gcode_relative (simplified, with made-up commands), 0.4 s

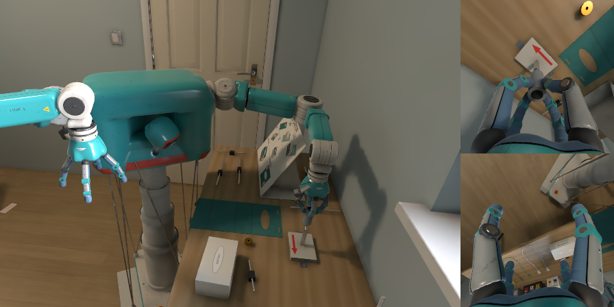R 338 -199 331, -1 0 -100, 20 98 0, 126, tips 0 -73 123, 72 0 123, 0 72 123, -72 0 123. L 474 407 169, -1 0 -100, -49 -87 0, 20, tips 0 16 123, 17 0 123, 0 -17 123, -17 0 123. Base. Camera 1049 -148 780, -79 37 -49, 39 92 5

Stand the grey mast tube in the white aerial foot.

T2 G91 G1 X1.2 Y0.0 Z-5.6 A0.0 B0.0 C0.0 S5.0
